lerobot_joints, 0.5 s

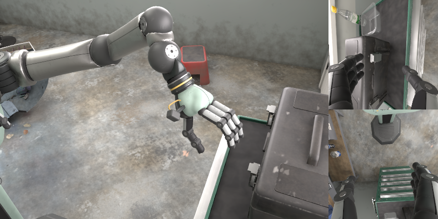R joints 165 21 -106 109 -84 69 80, 328 -76 291, 0 0 -100, 0 100 0, 126, tips 0 -75 145, 23 74 147, 0 74 147, -23 74 147. L joints 96 27 -54 61 -84 -20 108, 783 174 196, 62 -27 -74, -76 6 -65, 89, tips 0 54 145, 23 -53 147, 0 -53 147, -23 -54 147. Torso joints 657. Camera 886 -329 748, -31 68 -66, 93 37 -6
{"right_j1.pos": 165.0, "right_j2.pos": 21.2, "right_j3.pos": -106.3, "right_j4.pos": 108.5, "right_j5.pos": -83.7, "right_j6.pos": 69.5, "right_j7.pos": 80.4, "right_grip.pos": 100, "right_thumb_x.pos": 0.0, "right_thumb_y.pos": -75.3, "right_thumb_z.pos": 145.1, "right_index_x.pos": 23.0, "right_index_y.pos": 73.6, "right_index_z.pos": 146.7, "right_middle_x.pos": 0.0, "right_middle_y.pos": 73.6, "right_middle_z.pos": 146.7, "right_ring_x.pos": -23.0, "right_ring_y.pos": 73.6, "right_ring_z.pos": 146.7, "left_j1.pos": 96.2, "left_j2.pos": 27.1, "left_j3.pos": -53.8, "left_j4.pos": 61.0, "left_j5.pos": -83.8, "left_j6.pos": -20.5, "left_j7.pos": 107.8, "left_grip.pos": 71, "left_thumb_x.pos": 0.0, "left_thumb_y.pos": 54.1, "left_thumb_z.pos": 145.2, "left_index_x.pos": 23.0, "left_index_y.pos": -52.6, "left_index_z.pos": 146.6, "left_middle_x.pos": 0.0, "left_middle_y.pos": -52.8, "left_middle_z.pos": 146.5, "left_ring_x.pos": -23.0, "left_ring_y.pos": -53.6, "left_ring_z.pos": 146.6, "t1.pos": 656.9}

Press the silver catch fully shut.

{"done": true}
